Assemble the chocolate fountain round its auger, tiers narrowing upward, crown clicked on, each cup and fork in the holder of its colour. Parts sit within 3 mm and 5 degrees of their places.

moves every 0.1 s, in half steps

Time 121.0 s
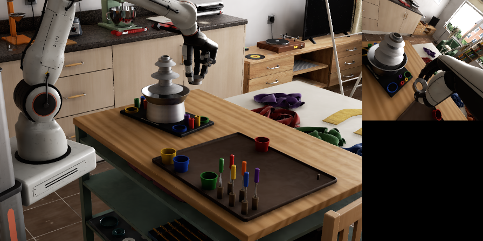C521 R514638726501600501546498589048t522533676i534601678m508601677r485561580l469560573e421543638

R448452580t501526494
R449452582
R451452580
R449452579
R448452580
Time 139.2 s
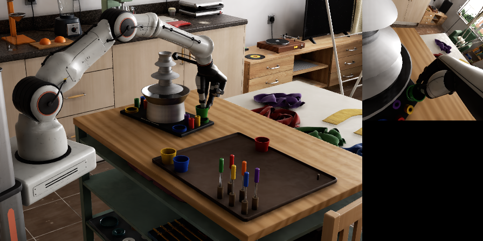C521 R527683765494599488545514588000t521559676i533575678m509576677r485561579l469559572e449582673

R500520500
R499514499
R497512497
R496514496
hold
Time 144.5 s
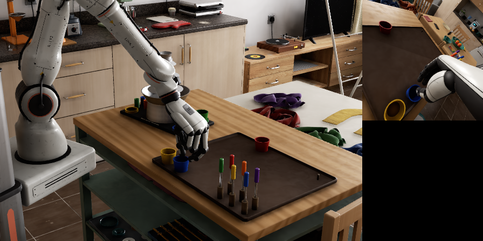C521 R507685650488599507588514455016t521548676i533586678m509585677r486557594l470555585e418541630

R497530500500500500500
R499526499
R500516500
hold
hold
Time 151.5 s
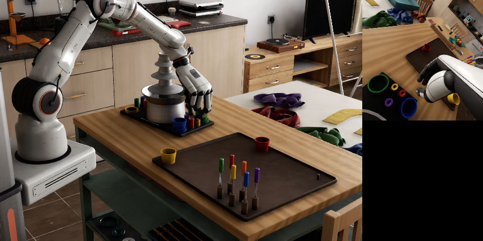C521 R518677726489599508581514443016t521548676i534585678m509586677r486558590l469556581e434562666

R588498460500464500500r500500503l501500502
R584498461501464499500l501500502
R581500461503464497500r500499502l500500502
R577500463501464499500
R578500464501464499500l501499501
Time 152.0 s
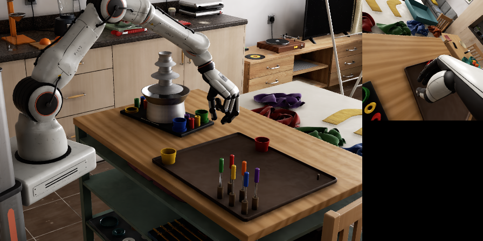C521 R541678715485599503595515474017t521547676i534585678m509586677r486557593l469556584e444564659

R578498464503466497500
R580498463503466497500
R580500463503464497500
R584500461501464499500
R587500458501464499500
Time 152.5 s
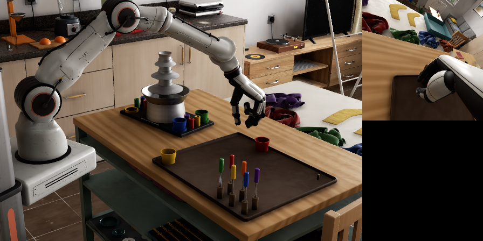C521 R563678705485599498599515507017t521547676i534585678m509586677r486557594l470555584e455571653

R588502460503464497500
R587508461503466497500
R566520469503474497500
R541530481503482497500
R517520491503490497500
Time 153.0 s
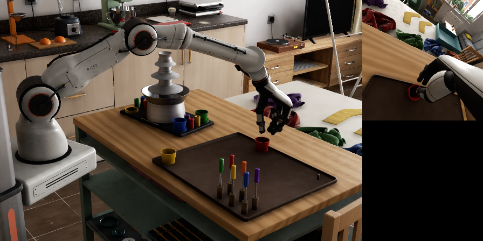C521 R582681696486599495593515533017t521547676i534585678m509586677r486557594l470555584e468586648

R503506497
hold
hold
hold
hold
R496496502
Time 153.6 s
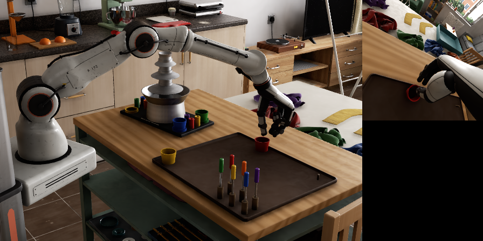C521 R583683695487599495593514535017t521547676i534585678m509586677r486557594l470555584e469587648

hold
R496496502
hold
hold
hold
R497508497
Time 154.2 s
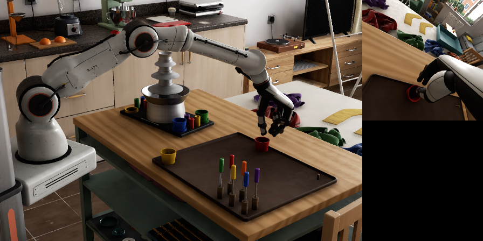C521 R583683696487599495593514535017t521547676i534585678m509586677r486557594l470555584e468587648

R497520497
R496528499
R496528499
R496524499
R497516500
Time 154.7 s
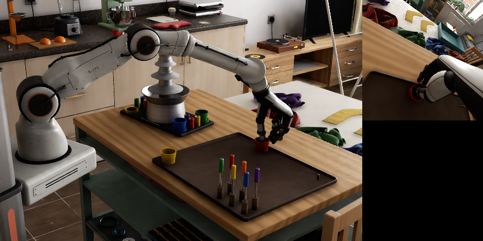C521 R583690695487599495593514535017t521547676i534585678m509586677r486557594l470555584e470589648

R497506500
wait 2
R499496499
R499496499t500502500i500498500m500498500
Rt500504500i500496500m500496500
R497494500i500495500
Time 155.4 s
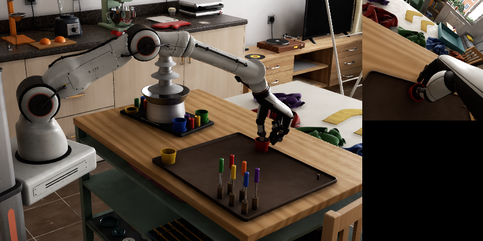C521 R583691695487599495593514535014t521549676i534583678m509584678r486557594l470555584e470590648

Rt500504500i500495500m500496500
R497496500t500503500i500495500m500496500
Rt500503500i500495500m500496500
Rt500503500i500495500m500496500
Rt500504500i500496500m500496500
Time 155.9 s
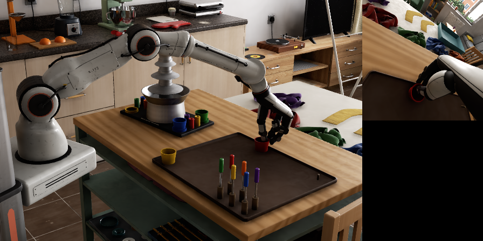C521 R583691695487599495593514535002t521554676i534576678m509578678r486557594l470555584e470589648

Rt500504500m500496500
Rt500500499m500501500
R497494500t501506498i499496499m500498499r500500498l500500499
R497476500t501513495i498493497m499495497r500500496l500500496
R493454502t502517494i498492496m499492496r500500496l501501496
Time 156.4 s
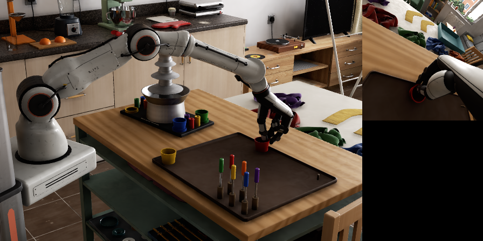C521 R583689696487599495593514535000t521556676i534573678m509576678r486557592l470555583e469589648

R475430509t502515495i498493497r500500496l501501496
R449422518499498501500t502515495i498492497r500500496l501501496
R427428527499496501500r500501496
R410446533499494501500r500501496l500501497
R399466539499494501500r500501496l500501497
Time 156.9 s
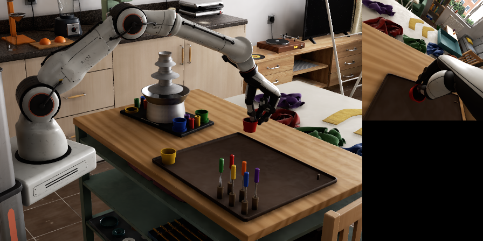C521 R569672701488599495592513537000t521557676i534573678m508575677r486557585l470557577e458571648

R396474542499496501500
R395482540499496501500r500501496l500501497
R395488541499494501500
R396492539500494503500
R393492542500494503500r499502499l500501499
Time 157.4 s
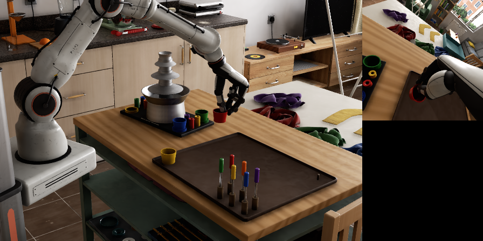C521 R541668713489599494590513542000t521557676i534573678m508575677r486558581l469559573e441556649

R396490542500494503500
R396490542500494503500
R396492539500496503500r500502499
R396492539500496503500
R395490541500494503500
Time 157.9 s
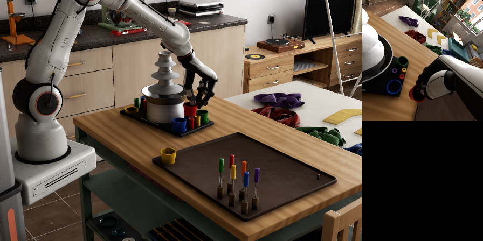C521 R513666724489599494588513546000t521557676i534573678m508575677r486561580l469559572e426548648

R398490540499494501500
R398492540499494501500
R398492540500494503500
R396492539500494503500
R398490540500494503500
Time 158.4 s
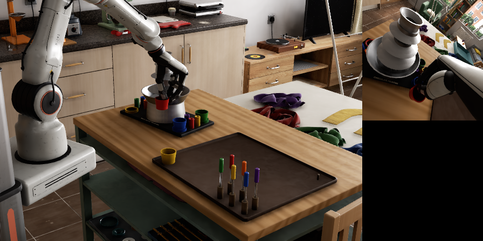C521 R486663736489599493585513550000t521557676i534573678m508575677r486561579l469559572e414544647

R396490542500494503500
R398492540500494503500
R400492540500494503500
R401490543500494503500
R403490549500494503500
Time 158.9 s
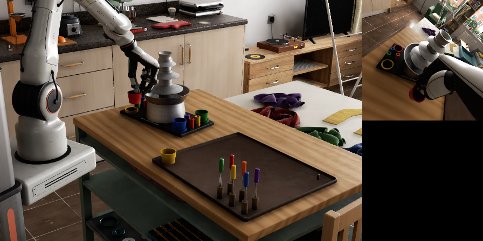C521 R458661748489599492583513555000t521557676i534573678m508575677r486561579l469559572e405542648

R406490554500494503500
R412490563500494503500
R418488571501494501500
R437488581501494501500
R458488590501494501500
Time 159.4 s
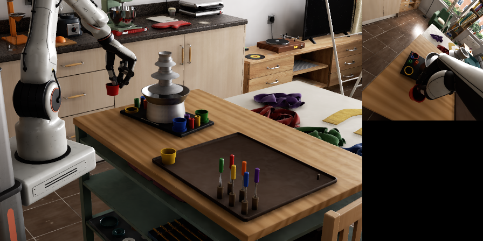C521 R436659767490599491580513559000t521557676i534573678m508575677r486561579l469559572e401545657

R492488598500494503500
R523488597500494503500
R554490591501494501500
R573492580504494501500
R584492572504494501500
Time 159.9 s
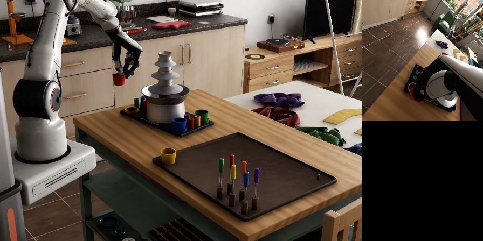C521 R441657790489599489576515563000t521557676i534573678m508575677r486561579l469559572e406559677

R588496565
R593504564504496498500
R592516560504496498500
R582532551504496498500
R572544544504496498500
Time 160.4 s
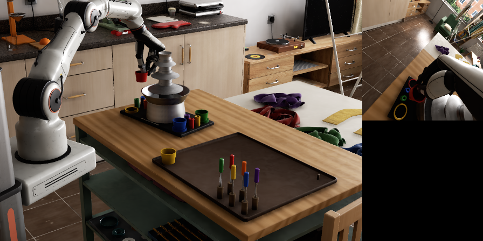C521 R465660809489599489573515567000t521557676i534573678m508575677r486561579l469559572e418581693

R560562538503496500500
R547582529
R533586518504498498500
R520570508504498498500
R511540500
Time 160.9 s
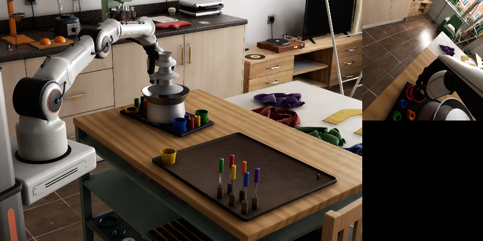C521 R475680817489599489571515569000t521557676i534573678m508575677r486561579l469559572e424604700

hold
R503500497t501514496
hold
hold
hold
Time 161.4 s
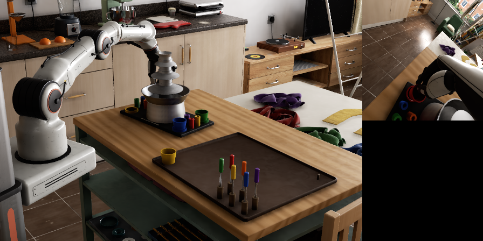C521 R476682817490599490571514569000t521557676i534573678m508575677r486561579l469559572e424604700

R501496496
R504496493
hold
hold
hold
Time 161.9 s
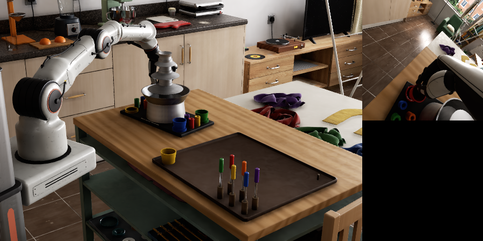C521 R476682817490599490571514569000t521557676i534573678m508576677r486561579l469559572e425603700

R499508499503500497500
R499518499504498496500
R499518499
R499514499501500499500
R498514496
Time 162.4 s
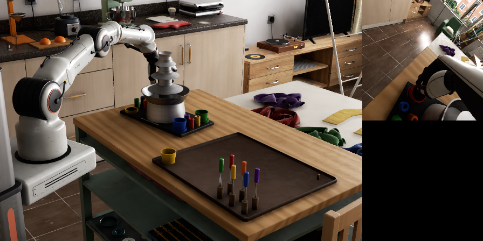C521 R476686817492599492571512570000t521557676i534573678m508575677r486561579l469559572e424602700

R497512494
R498504496
hold
hold
Rt501510496i498493497m500494497
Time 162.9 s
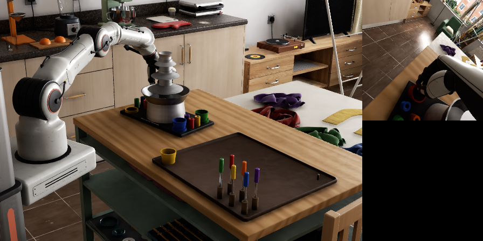C521 R476688817492599492571511570000t521557676i534573678m508576677r486561579l469559572e424602700

Rt500504499i499498499m500498499
Rt500499500i500501500m500501500
Rt500499500i500502500m500502500
Rt500498500i500502500m500502500
R500492497t500498500i500502500m500502500
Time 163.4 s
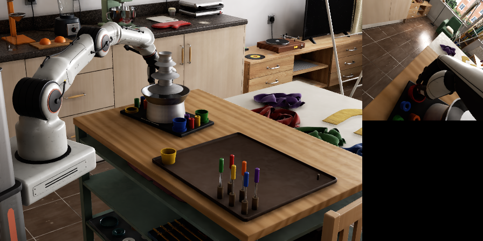C521 R476688817492599492571511570001t521555676i534575678m509578677r486561579l469559572e424602700

R500468497t500494500i500507500m500506500r500499502l500499502
R494440494t500493500i500510500m500507500
R468430481500496500500r500497508l501497507
R438436466500492500500r500498505l501499504
R416456455500492500500r500496506l501498507
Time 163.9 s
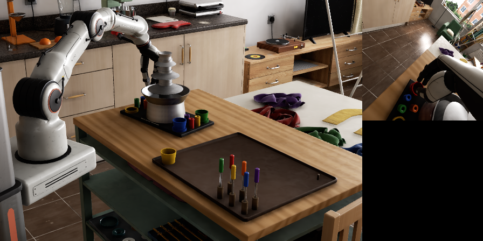C521 R467674813493599492568511572016t521548676i534585678m509585677r486558586l469557578e420587695

R406478451499492501500r500497505l501499506
R405494445499490501500
R408498440499488501500r500500503
R416500428499490501500r500501502l501500501
R429502418497490503500
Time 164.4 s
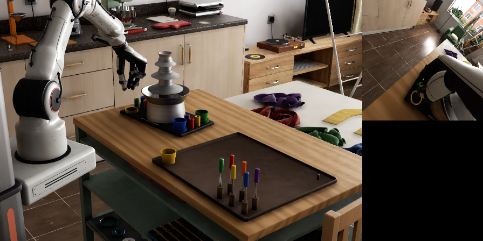C521 R442673797493599492561510578017t521548676i534586678m509585677r486556592l470556584e409564682

R446502406497488503500r500501502
R465502398497488503500
R486504390497488503500
R503504390496490502500
R519504391496490502500
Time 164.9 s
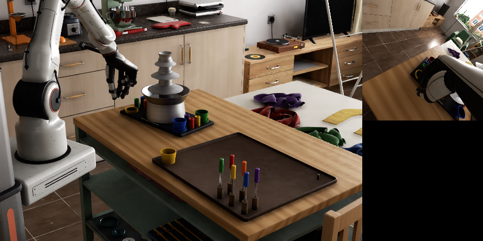C521 R436674769494599491552511584017t521548676i534586678m509585677r486557593l470556584e405549663

R529504392497488503500
R541502393497488503500
R547502401499488501500
R550502407497488500500
R552502411496490502500
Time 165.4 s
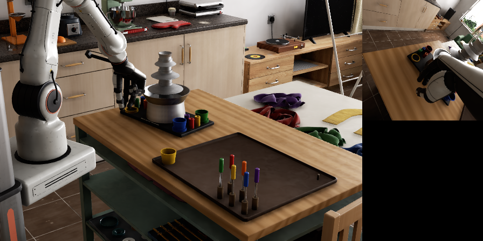C521 R447675742495599489542512590017t521548676i534586678m509585677r486557593l470556584e406542646

R555502414496490502500
R553502421499490501500
R556502418499490501500
R559502412497488500500
R560502408499488499500
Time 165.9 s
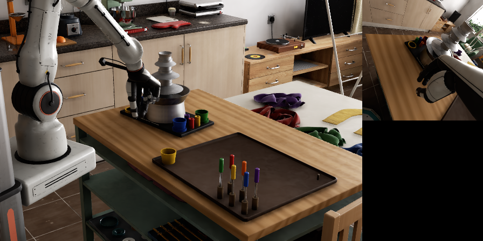C521 R462676719495599488533512593017t521548676i534586678m509585677r486557593l470556584e407540636

R562504407499488499500
R562504407497488500500
R563504408497488500500
R562504407497490500500
R560506408497490500500
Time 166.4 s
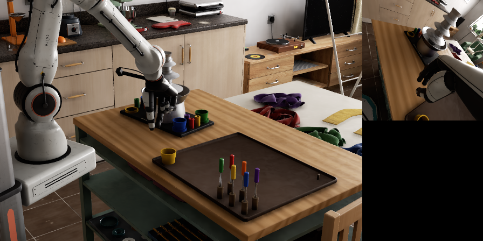C521 R478676694496599489524512596017t521548676i534586678m509585677r486557593l470556584e411539630

R560506408496490499500
R562508410496490499500
R549518425496492502500
R536532445496492502500
R519530468
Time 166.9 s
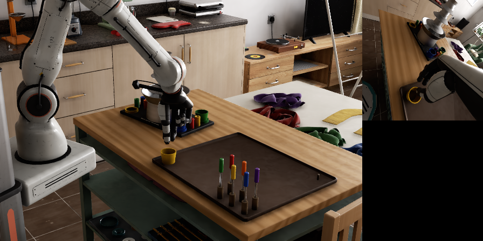C521 R491682674496599487516513598017t521548676i534586678m509585677r486557593l470556584e421542628

R507514490
hold
hold
hold
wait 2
R497500500
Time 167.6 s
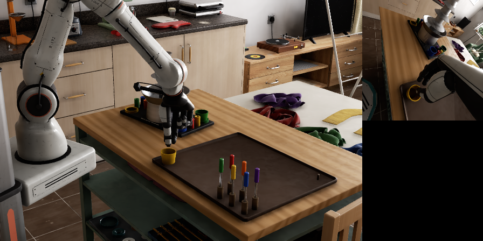C521 R491683674497599486516514598017t521548676i534586678m509585677r486557593l470556584e422542629

R496500502
hold
hold
hold
R504510498501500499500
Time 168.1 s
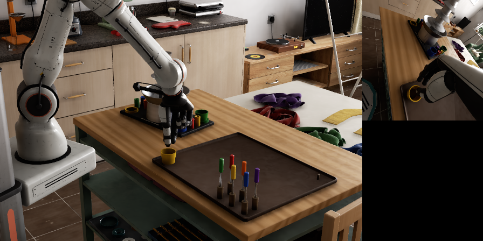C521 R491683674497599486516514598017t521548676i534586678m509585677r486557593l470556584e422542629

R506522497500500497500
R503530497
R500530500
R499524499
R499516499
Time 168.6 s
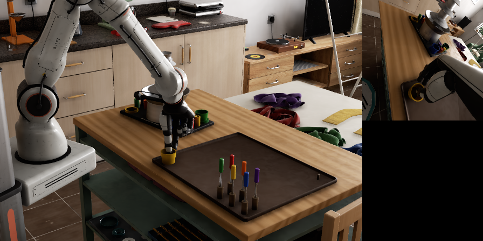C521 R492690674498599486516514598017t521548676i534586678m509585677r486557593l470556584e428544630

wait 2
R500498500
hold
Rt500502500i500498500m500498500
R499498499t500504500i500495500m500496500
hold
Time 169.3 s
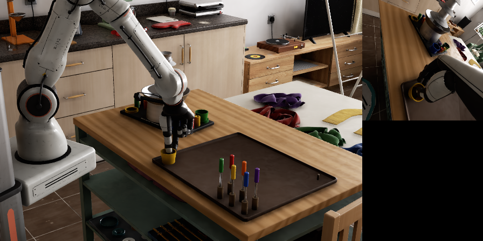C521 R492691674498599486516514598013t521549676i534584678m509583678r486557593l470556584e428545630

Rt500504500i500495500m500496500
Rt500503500i500495500m500496500
Rt500503500i500495500m500496500
Rt500503500i500495500m500496500
Rt500503500i499496500m500496500
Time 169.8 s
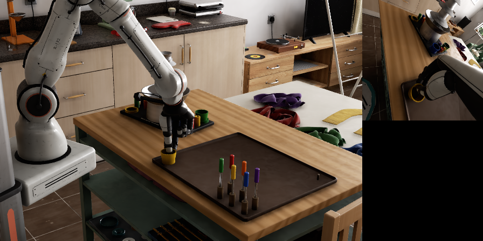C521 R492691674498599486516514598001t521554676i534576678m509577678r486557593l470556584e428545630

Rt500504500m500496500
Rt500502499i499498499m500500499
R500494500t501506497i499496498m500499498r500501497l500500498
R497478500t501511496i499494498m500497498r500500496l500500496
R490460507500496500500m500495498r500500496l501500496
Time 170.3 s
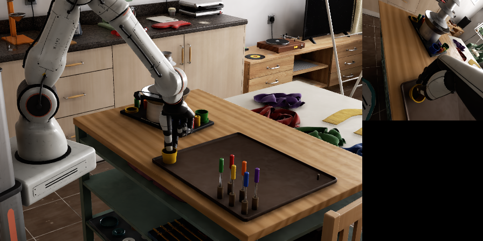C521 R492690674498599486516514598000t521556676i533574678m509576677r486557592l470556583e427544630

R467458532500486500500i499495498r500500496l501501496
R443464559500476500500t502511497i498494498r500500496l501501496
R428478575500468500500t502513496m499495498r500501496
R427490579501466501500t502514495i498493497m499494497r499501496l500501497
R428496584500464503500t502514495i498492497r499501496l500501497
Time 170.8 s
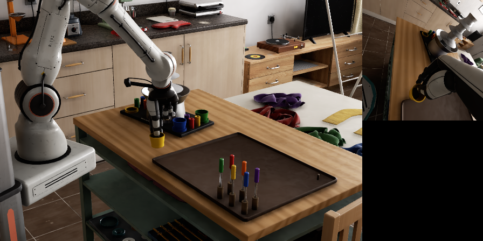C521 R478681690502599486494514599000t521557676i533574678m508575677r486557585l470557577e418541632

R431496586500462503500t502515495i498491497m500493497r499501496l500501497
R437496583501464501500i498491497l500501497
R442496583503464503500
R445496586503462503500r500502498l500501498
R448496586503462503500
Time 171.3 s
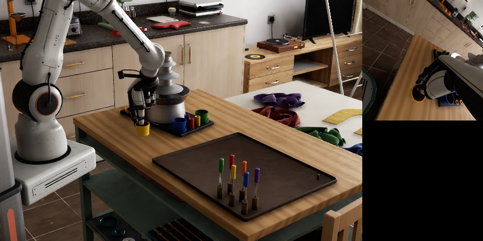C521 R462680713507599486459515590000t521557676i534573678m509575677r486558581l469559573e418543642

R454496586503464503500
R457494589503464503500r499502499
R461496590501462501500
R464496590501462501500
R468496591503464503500
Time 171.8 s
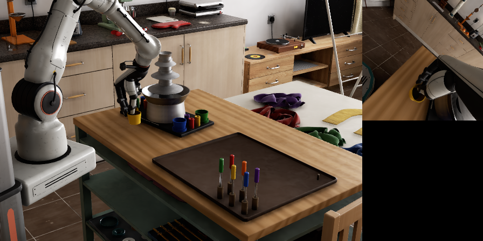C521 R450679738511599489430515570000t521557676i534573678m509574677r485561579l469559572e421550658

R471494594503464503500
R474494597503464500500
R477496600503462500500
R481496601501464501500
R485496599501466501500
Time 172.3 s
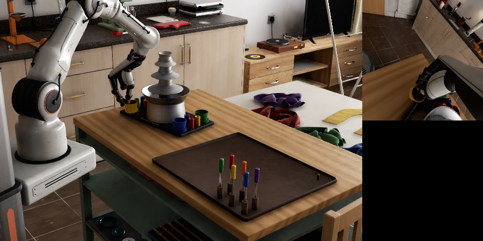C521 R444678765513599493410515542000t521557676i534573678m509574677r485561579l469559572e424566678

R488496591503470500500
R493498577503476500500
R497500569503480500500
R497514558503482500500
R497526541503484500500
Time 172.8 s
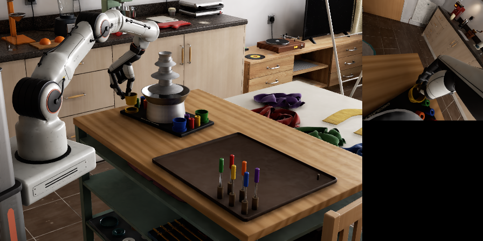C521 R442679787514599497403514520000t521557676i534573678m509574677r485561579l469559572e426590695

R499520521
R502506507
hold
hold
hold
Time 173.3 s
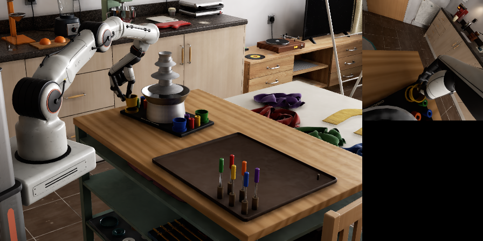C521 R442682790514599498402514516000t521557676i534573678m509574677r485561579l469559572e426596697

hold
hold
R501496496
hold
R501498496
hold
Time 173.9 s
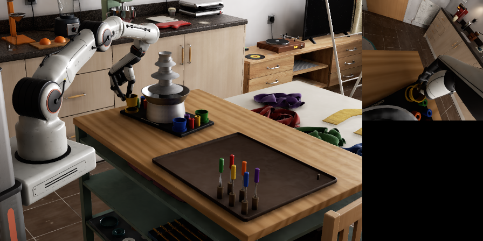C521 R442682790514599498402514516000t521557676i534573678m509574677r485561579l469559572e426596697

hold
R498506496497498503500
R497516494494500506500
R500520494494500506500
R500516494
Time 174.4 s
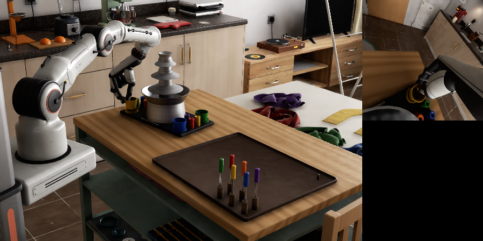C521 R441685789511599495402511515000t521557676i534573678m509574677r485561579l469559572e427602699

R501516496500500500500
R501514496
Rt502513496i498493497m499495498
Rt501510497i498494498m499496499
hold
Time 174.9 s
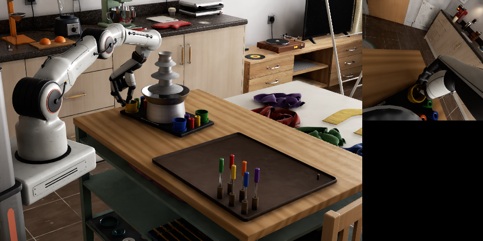C521 R442688789511599495402511515000t521557676i534574678m508575677r485561579l469559572e427603699

Rm500496498
Rt501508497i499495498m500497498
Rt500503499i500499499m500499499
Rt500499500i500501500m500501500
Rt500499500i500502500m500502500
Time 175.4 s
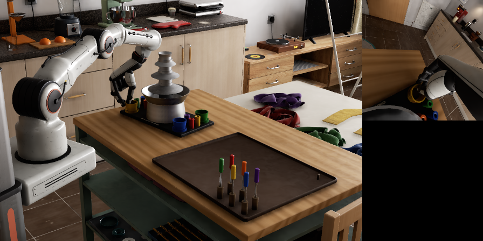C521 R442688789511599495402511515000t521555676i534575678m508576677r485561579l469559572e427603699

Rt500498500i500502500m500502500
Rt500498500i500502500m500503500
R500492497t500494500i500507500m500506500r500499502l500499502
R501468496t500491500i500511500m500510500
R503440494500502500500t501494501r500497509l500499506
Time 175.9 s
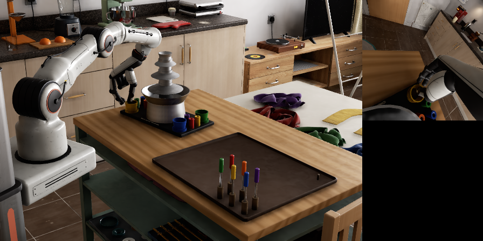C521 R442684789511599495402512516015t521548676i534584678m509584677r485560581l468558574e427602699

R508416483501508501500r500498506l502496506
R518408467503512503500t501499500l502498508
R530412446504516501500r501498505
R539428427504518501500l500501504
R545448416503518503500r500499504l500500503
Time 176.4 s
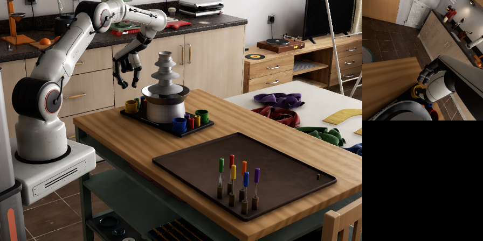C521 R449663777509600498405510529020t522546676i534587678m509587677r486556591l469556583e428577686

R550462410501518501500r500501502
R553474407501518501500r500501502
R553482404503518503500r500501502
R553490404501518501500
R553494404501520501500
